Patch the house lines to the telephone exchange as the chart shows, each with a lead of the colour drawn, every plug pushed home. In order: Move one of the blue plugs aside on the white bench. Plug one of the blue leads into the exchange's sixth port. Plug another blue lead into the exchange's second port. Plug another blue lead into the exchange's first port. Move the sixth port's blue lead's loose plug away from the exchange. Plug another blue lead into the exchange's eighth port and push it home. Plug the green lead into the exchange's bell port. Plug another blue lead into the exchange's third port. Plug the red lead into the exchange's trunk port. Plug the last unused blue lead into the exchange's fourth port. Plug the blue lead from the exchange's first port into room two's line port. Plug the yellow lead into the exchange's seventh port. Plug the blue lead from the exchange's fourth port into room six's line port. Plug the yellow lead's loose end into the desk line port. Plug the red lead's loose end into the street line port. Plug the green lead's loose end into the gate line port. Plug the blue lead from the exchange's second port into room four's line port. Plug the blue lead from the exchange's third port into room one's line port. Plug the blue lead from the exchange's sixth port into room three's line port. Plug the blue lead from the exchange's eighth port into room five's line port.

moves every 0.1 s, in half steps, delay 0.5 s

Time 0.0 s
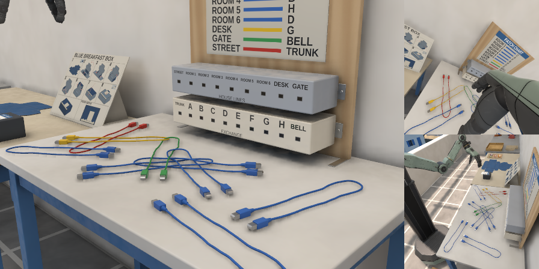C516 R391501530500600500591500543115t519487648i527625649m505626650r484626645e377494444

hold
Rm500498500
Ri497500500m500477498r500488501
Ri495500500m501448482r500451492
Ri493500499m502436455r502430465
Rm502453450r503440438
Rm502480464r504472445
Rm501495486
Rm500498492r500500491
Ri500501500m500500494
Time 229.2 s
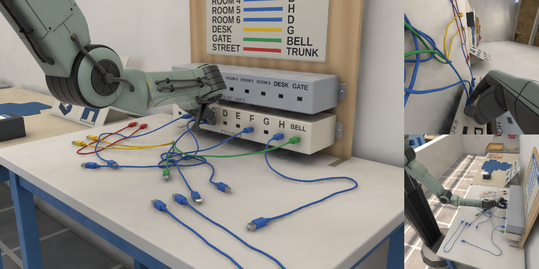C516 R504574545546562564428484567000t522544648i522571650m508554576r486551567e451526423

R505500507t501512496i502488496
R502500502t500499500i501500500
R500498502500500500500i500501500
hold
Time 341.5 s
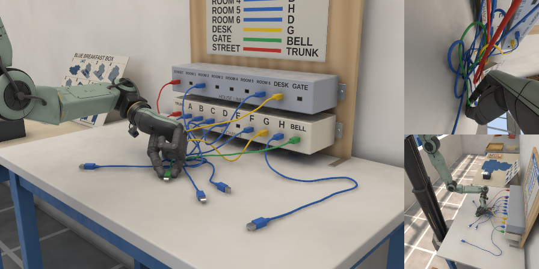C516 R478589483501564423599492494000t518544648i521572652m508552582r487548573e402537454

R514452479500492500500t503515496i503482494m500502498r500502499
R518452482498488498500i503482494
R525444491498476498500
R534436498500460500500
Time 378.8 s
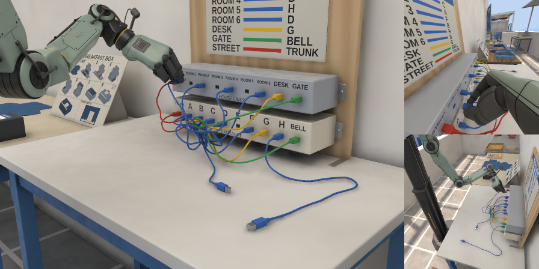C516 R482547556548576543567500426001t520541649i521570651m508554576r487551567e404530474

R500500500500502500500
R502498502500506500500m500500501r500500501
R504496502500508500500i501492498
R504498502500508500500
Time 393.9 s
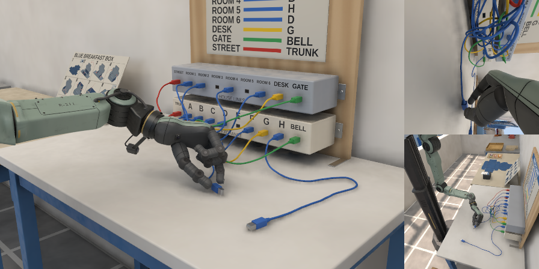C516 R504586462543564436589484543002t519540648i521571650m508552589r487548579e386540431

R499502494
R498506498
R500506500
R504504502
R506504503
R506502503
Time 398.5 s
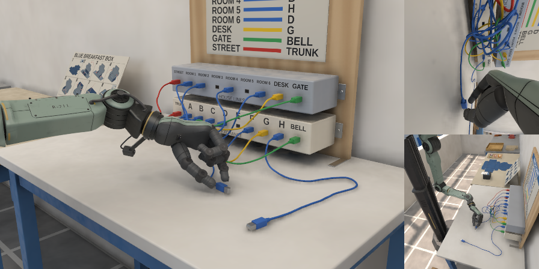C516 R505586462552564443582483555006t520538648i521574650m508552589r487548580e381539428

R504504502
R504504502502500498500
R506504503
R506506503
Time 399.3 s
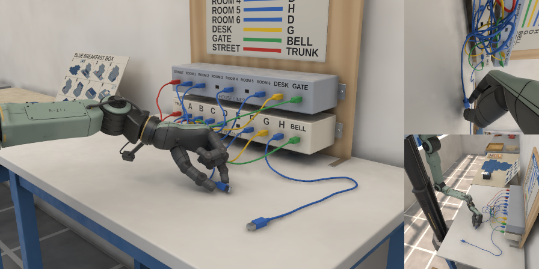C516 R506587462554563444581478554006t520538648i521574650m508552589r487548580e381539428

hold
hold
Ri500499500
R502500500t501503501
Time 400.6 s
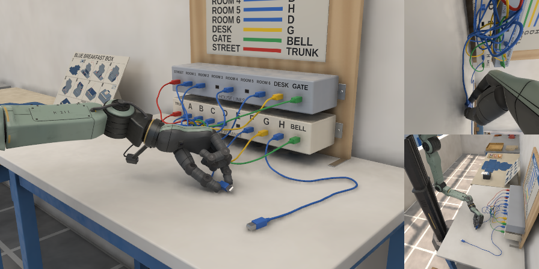C516 R508589463555563445581477554003t518541649i521574651m508552589r487548580e383539429

Rt502504499
R502500500
Ri501494498r500500499
Rt502505499m500500499
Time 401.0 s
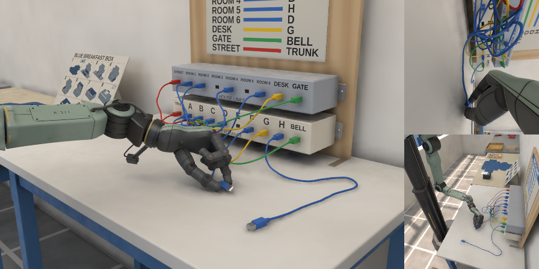C516 R508589463555563445581477554002t519541648i521573651m508552585r487549575e383539429

Rt502503500i501496499
Rt502504499
hold
hold
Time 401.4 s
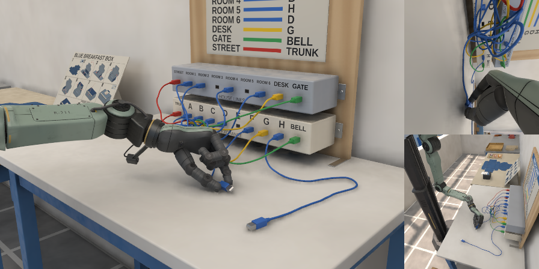C516 R508589463555563445581477554002t518542648i521573651m508552582r487549573e383539429

hold
R502502502500500502500
hold
R502502500500500502500
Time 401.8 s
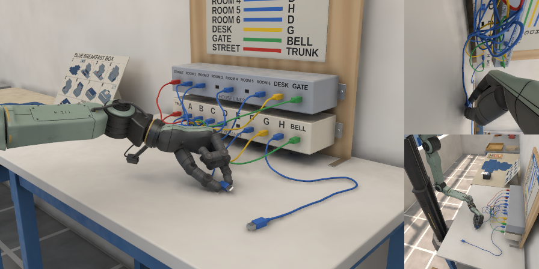C516 R508589463555563445581477554002t518541649i521573650m508553582r487549573e383539429

R502502500498500502500
R502502502498500502500
R502502502
R502502500500500502500t503504499i500495498
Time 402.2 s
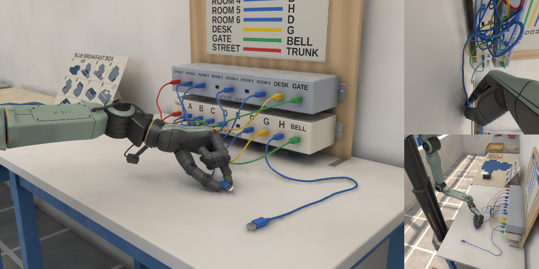C516 R508589463555563445581478554002t518541648i521573651m508553582r487549573e383539429

R502502500498500504500t503505499m500500499r500501499
hold
R502502500
R502502500500500502500t504505499
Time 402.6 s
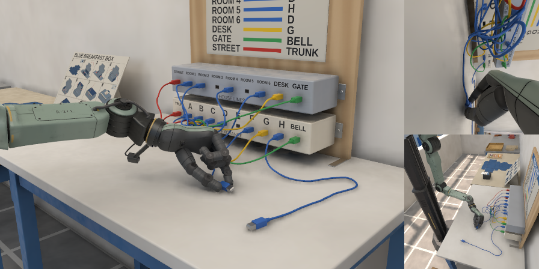C516 R509589464554563444581479555002t518541648i521573651m508553582r487549573e384539430

R502502500
R502502502498500502500
R502504502
R502504500500500502500
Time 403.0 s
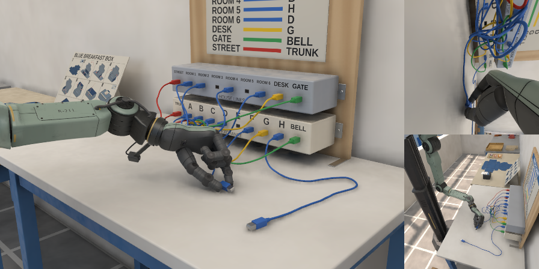C516 R509589464553563443582482555002t518541648i521572650m508553581r487550572e385540430

R502502500
R502502500500500502500
R502504500498498502500
R502504500498500502500
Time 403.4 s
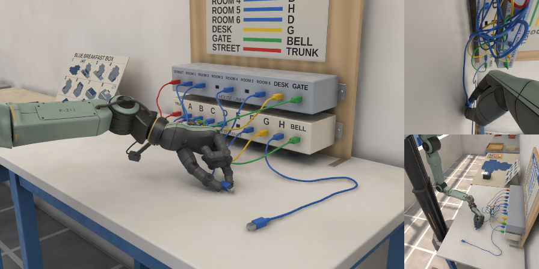C516 R509589464552563442582483555002t518541648i521572650m508553581r487550572e385540431

R502504500500500502500
R502504500500500502500
R502504500500500502500
R502504500500500502500
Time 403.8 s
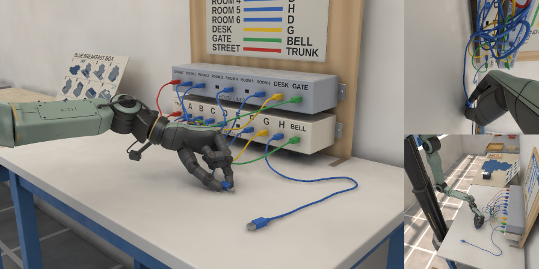C516 R509589464551564442582484555002t518541648i521572650m508553581r487550572e386540431

R502504500500500502500
R504504500500500502500
R504504502498500502500
R502504502498500502500
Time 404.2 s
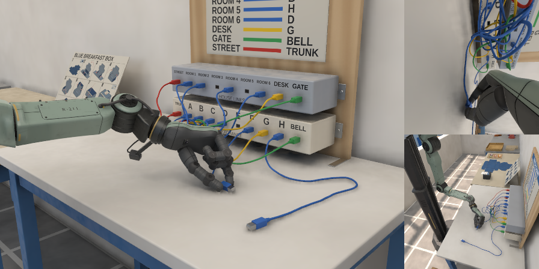C516 R509589464550564441582486555002t518541648i521572650m508553581r487550572e386540431

R502504500500500502500
hold
hold
Rt506507499i501494499
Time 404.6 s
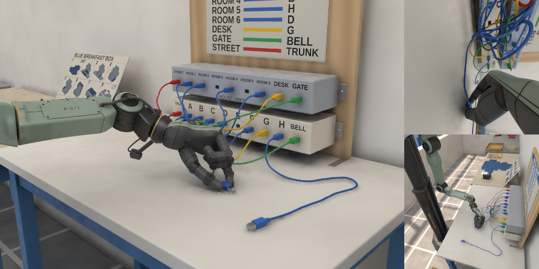C516 R510589464549564441582488556002t518541648i521572650m508553581r487550572e387540432

Rt506511497i502490497m500501499r500500499
R500504500t506515496i502486496m500501497r500500498
Rr500501497
Rt507515495m500500497
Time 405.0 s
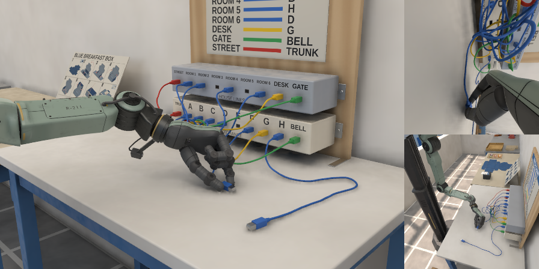C516 R510589464548564440582489556002t518541648i521572650m508553581r487550572e388540432

Rr500501498
R500500500
R500482500i502486495m500501499
R502460500
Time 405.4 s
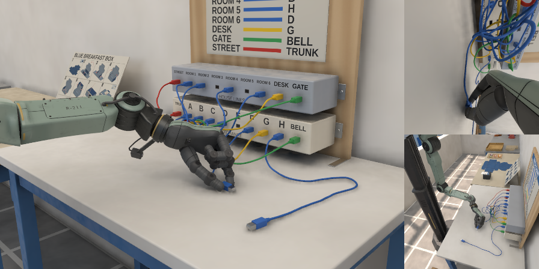C516 R510589465548564440582489556001t518542648i521571650m508554578r487551570e388540432

R502446500t503509498i502490497
R500442500t501505499i501494498
R500442502
R500442504498498500500
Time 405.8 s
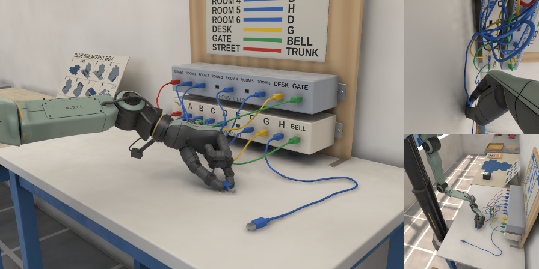C516 R510589465548564440582490556001t519543648i521572650m508553577r487552568e388540432

R499442510498492500500m500499501
R494442519500486502500
R488438539498472502500t501508498i501493498
R484436561498456502500t500509497i501491497m500500499
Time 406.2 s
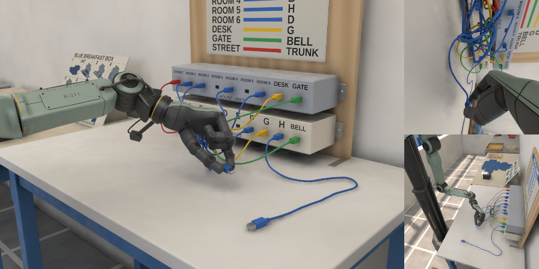C516 R510577465549564441582489556002t521542649i521572650m508554576r487552568e387540432

R483438571498448502500t500511497i501490497
R482442575498444504500t501513496i502487496
R484448575498444504500t502514496i502486496
R486454575498442502500i502485495
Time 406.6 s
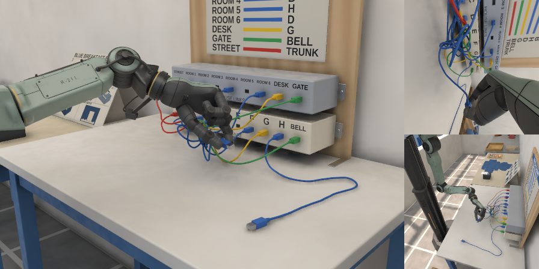C516 R509562470555564446575491566002t521542649i521572650m508553577r487552568e386540431

R484458577498440502500
R484462579498440502500
R486468581498440502500
R488474581496438502500
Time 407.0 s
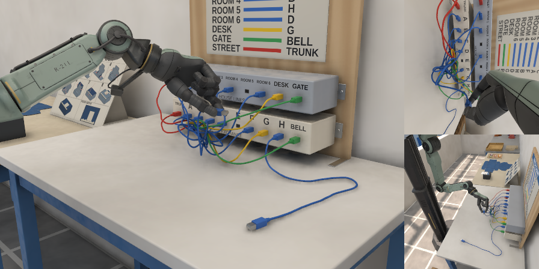C516 R505551485570564468547494588001t520543648i521572650m509554576r487552568e385540431

R490480581496436502500
R489488583498436502500
R492498580498442502500
R498510574498448500500
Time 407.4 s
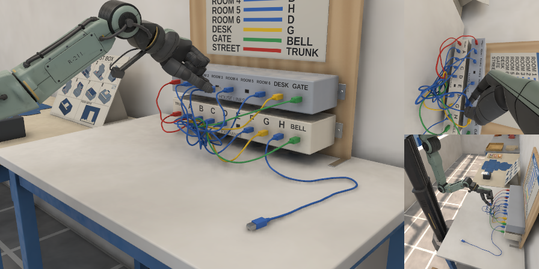C516 R501541506577564503498497600001t520543648i521571650m509554576r487552568e394540436

R506524561498462500500
R516538544500478502500
R519544530
R518542520
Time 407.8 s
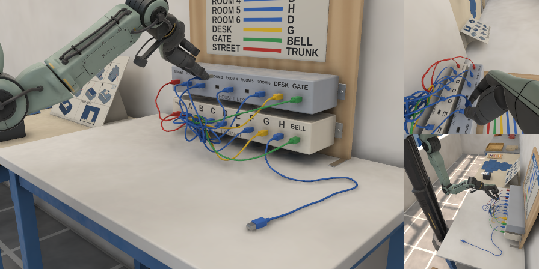C516 R498538523570564532458500591001t520543648i521571650m509554576r487552568e405538442

R513528513500500500500
hold
Rt501512496i502488496
Rt501507498i501492498
